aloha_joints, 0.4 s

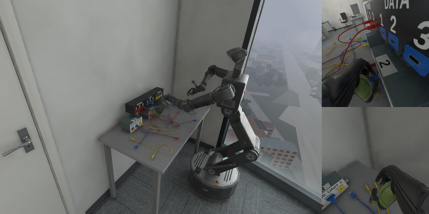R joints 92 39 -121 126 -151 96 2, 479 -192 897, 60 22 -77, 34 -94 0, 11, tips 17 29 106, 18 65 108, 7 44 74, -10 40 66, -22 39 60. L joints 56 8 -60 48 7 -89 136, 648 206 774, 41 1 -91, 2 -100 0, 5, tips 17 -33 107, 18 -60 108, 7 -45 63, -10 -43 56, -22 -42 51. Torso joints 408. Base. Camera -101 1433 1609, 43 -78 -46, -86 -51 5
[0.969, 0.137, -1.054, 0.833, 0.114, -1.554, 2.373, 0.05, 0.017, -0.033, 0.107, 0.018, -0.060, 0.108, 0.007, -0.045, 0.063, -0.010, -0.043, 0.056, -0.022, -0.042, 0.051, 1.605, 0.678, -2.110, 2.200, -2.631, 1.676, 0.035, 0.11, 0.017, 0.029, 0.106, 0.018, 0.065, 0.108, 0.007, 0.044, 0.074, -0.010, 0.040, 0.066, -0.022, 0.039, 0.060, 0.408, 0.000, 0.000, 0.000]

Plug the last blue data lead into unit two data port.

[0.988, 0.115, -1.051, 0.779, 0.113, -1.528, 2.365, 0.00, 0.022, -0.057, 0.091, 0.024, -0.036, 0.091, 0.007, -0.045, 0.063, -0.010, -0.043, 0.056, -0.022, -0.042, 0.051, 1.604, 0.677, -2.110, 2.197, -2.631, 1.674, 0.033, 0.11, 0.017, 0.029, 0.106, 0.018, 0.065, 0.108, 0.007, 0.044, 0.075, -0.010, 0.041, 0.066, -0.021, 0.039, 0.059, 0.408, 0.000, 0.000, 0.000]
